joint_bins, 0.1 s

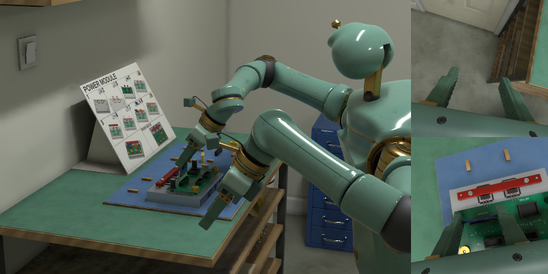R joints 127 39 -103 115 -143 102 62, 601 -183 117, 54 -16 -82, -29 -96 0, 49. L joints 121 82 -79 126 -122 96 4, 517 349 182, 54 -11 -83, -21 -98 -1, 60. Torso joints 161. Camera 491 1568 702, 3 -96 -29, -100 -3 1

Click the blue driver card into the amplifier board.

128 128 128 128 128 128 128 93 128 128 128 128 128 128 128 139 128
